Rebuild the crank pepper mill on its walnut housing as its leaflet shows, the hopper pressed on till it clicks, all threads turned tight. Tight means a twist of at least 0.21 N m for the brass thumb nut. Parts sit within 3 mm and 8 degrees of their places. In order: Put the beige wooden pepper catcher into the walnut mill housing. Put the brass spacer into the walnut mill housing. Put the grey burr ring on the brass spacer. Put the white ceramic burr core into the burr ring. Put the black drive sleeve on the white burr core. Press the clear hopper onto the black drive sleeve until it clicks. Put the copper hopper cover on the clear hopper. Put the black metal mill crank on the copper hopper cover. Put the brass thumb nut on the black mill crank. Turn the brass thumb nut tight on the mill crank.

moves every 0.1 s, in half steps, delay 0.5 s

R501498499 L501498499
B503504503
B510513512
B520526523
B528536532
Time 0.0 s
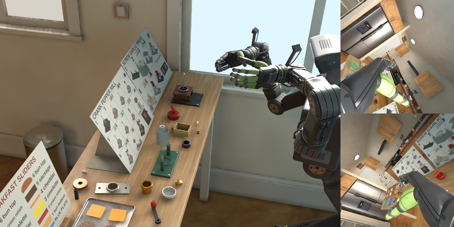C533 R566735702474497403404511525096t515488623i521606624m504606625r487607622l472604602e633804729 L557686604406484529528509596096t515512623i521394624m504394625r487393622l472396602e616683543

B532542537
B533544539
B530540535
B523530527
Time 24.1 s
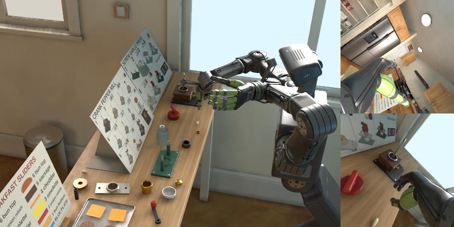C533 R535803725495600499500501600027t515526625i524568625m506567626r490540566l478539559e603753740 L533686569402484512511509599096t515512623i521394624m504394625r487393622l472396602e601683519

R497502436499482499500
R500504453499486499500
R499502476500492500500
R500500492
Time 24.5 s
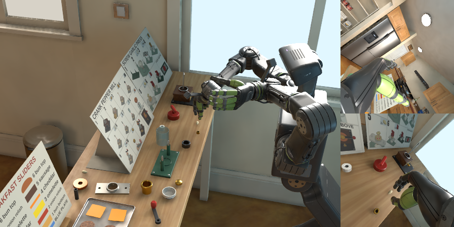C533 R533803699498600499474501597022t515528624i524566625m506565625r490540566l478539559e588743733 L533686569402484512511509599096t515512623i521394624m504394625r487393622l472396602e601683519

hold
hold
R501516501
R500534503
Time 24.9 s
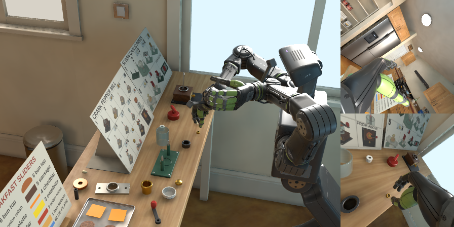C533 R533803688499600498464501593022t515528624i524566625m506565625r490540566l478539559e582741728 L533686569402484512511509599096t515512623i521394624m504394625r487393622l472396602e601683519

R500540503
R501534501
R503530500
R503524500
R501514499
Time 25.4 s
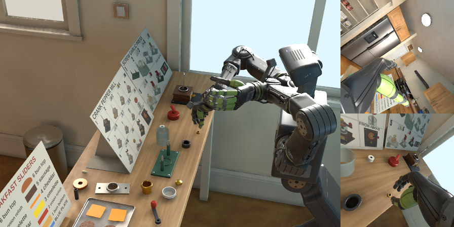C533 R533806688499600498464501593022t515528624i524566625m506565625r490540566l478539559e581743728 L533686569402484512511509599096t515512623i521394624m504394625r487393622l472396602e601683519

hold
hold
hold
Rt500505500i500495500m500495500
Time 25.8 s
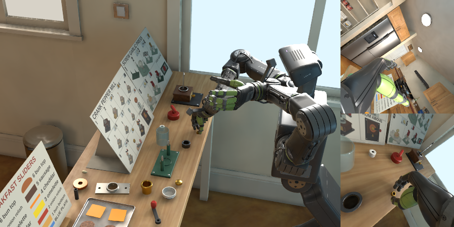C533 R533813689499600498464501593022t515528624i524566625m506565625r490540566l478539559e581747728 L533686569402484512511509599096t515512623i521394624m504394625r487393622l472396602e601683519

hold
Ri500495500m500495500
Rt500505500i500494500m500495500
Rt500505500i500495500m500495500
Ri500494500m500495500
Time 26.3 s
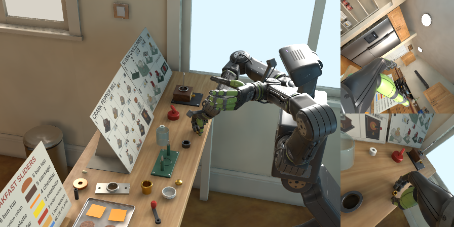C533 R533814689499600499464501593022t515529624i523566625m506565625r490540566l478539559e581748728 L533686569402484512511509599096t515512623i521394624m504394625r487393622l472396602e601683519

Rt500500499m500500499
Rt501505498i499497499m500498499
Rt501510497i499496498m500497498r500500497l501500498
R501502499
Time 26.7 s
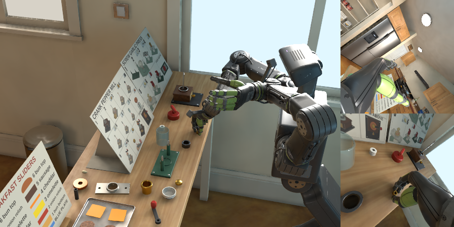C533 R533814689499600499464501593010t515534625i524560626m506558626r490540566l478539559e581747728 L533686569402484512511509599096t515512623i521394624m504394625r487393622l472396602e601683519

R501496499r500500497l501501497e500492500
R503486500t501507498r500500497l501501497e504486504
R500470508i499495498e511482509
R497458523r500500497l500500498e522478517
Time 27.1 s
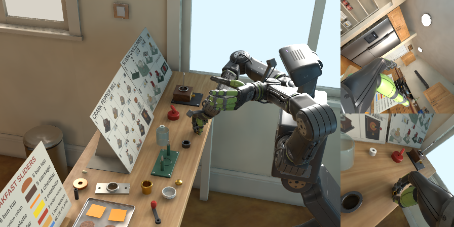C533 R532814689499600499464501593008t515534624i524558626m506557625r490540566l478539559e581747728 L533686569402484512511509599096t515512623i521394624m504394625r487393622l472396602e601683519

R492450538t500507498r500500497l500500498e532476522
R489442555e543474528
R487442570r500501498l500501498e549478528
R484438582e557474531
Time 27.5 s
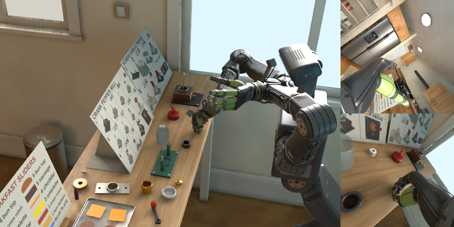C533 R533812689499600498464501593007t515536624i524558626m506557625r490540562l479540556e581746728 L533686569402484512511509599096t515512623i521394624m504394625r487393622l472396602e601682519

R482440589
R481442593r500501499l500501499
R481448596
R482452597
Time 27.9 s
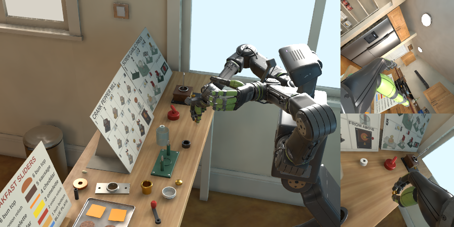C533 R531802698499600498464501593007t515536624i524558625m506557625r490540559l479540553e587741732 L533686569402484512511509599096t515512623i521394624m504394625r487393622l472396602e601683519

R481454599t501508498r499502499
R481456599e522490506
R479460597
R481462596
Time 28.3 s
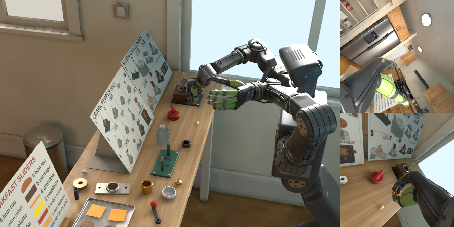C533 R526788721499600498464502593007t515536624i524558625m506557625r490541557l478541552e601737738 L533686569402484512511509599096t515512623i521394624m504394625r487393622l472396602e601683519

R482468589
R483476577
R486486563
R489492549
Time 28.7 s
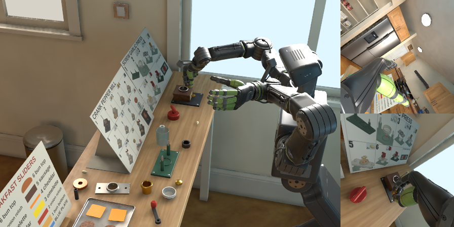C533 R522779743499600498464502593007t515536624i524558625m506557625r490543556l478542552e605736740 L533686569402484512511509599096t515512623i521394624m504394625r487393622l472396602e601683519

R494494531
hold
hold
hold
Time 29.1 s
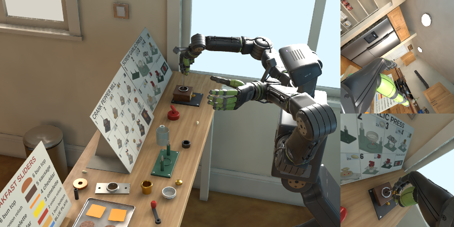C533 R519774760499600498464502593007t515536624i524558625m506557625r490543556l478542552e604736739 L533686569402484512511509599096t515512623i521394624m504394625r487393622l472396602e601683519

R500498497501500501500
hold
hold
hold
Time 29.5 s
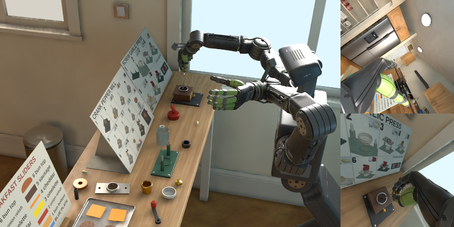C533 R518774765499600498464501593007t515536624i524558625m506557625r490543556l478542552e604736739 L533686569402484512511509599096t515512623i521394624m504394625r487393622l472396602e601683519

hold
R502496496
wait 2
R500496497
hold
